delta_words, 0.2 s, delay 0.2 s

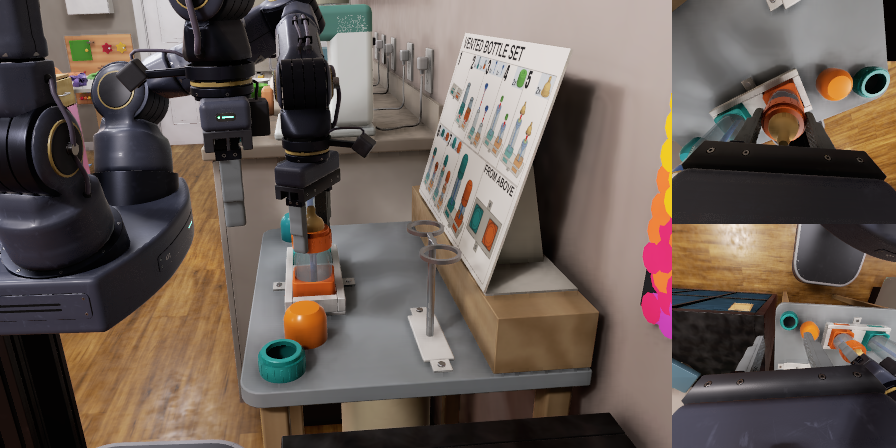R -120 200 589, 0 100 0, -21 0 98, 55. L -47 320 785, 1 100 0, -46 0 -89, 58. Base. Camera 432, -1 36 93, 100 3 0

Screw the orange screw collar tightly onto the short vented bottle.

R right 0 tipaway 0 L down 4 ccw 1 open 19
